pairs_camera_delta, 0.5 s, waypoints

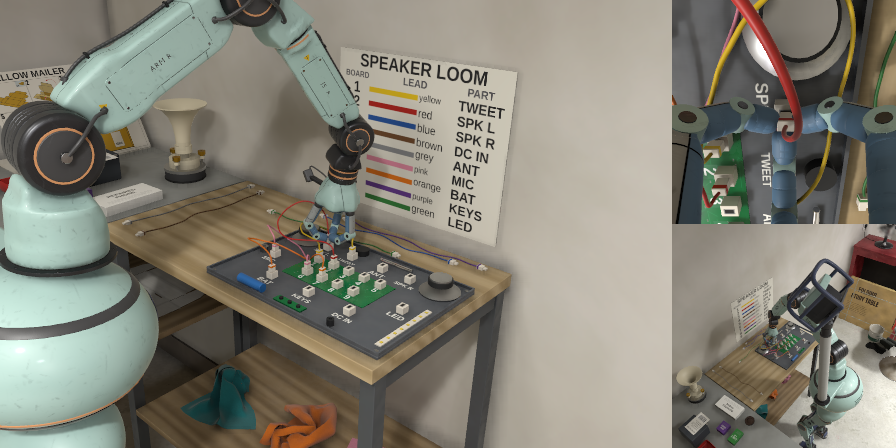R -14 34 1381, -18 85 50, 94 0 34, 6, tips 0 -12 134, 12 9 134, -5 3 130. Base. Camera 603, 2 -92 -39

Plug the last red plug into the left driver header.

position x=+0 y=+2 z=+1 rotation rx=+0.0 ry=+0.1 rz=+0.0 grip=-6 thumb thumb_x=+0 thumb_y=+7 thumb_z=-5 index index_x=-9 index_y=-7 index_z=-7 middle middle_x=+2 middle_y=-2 middle_z=-2 | base forward=+0 left=+0 turn_left=+0.0
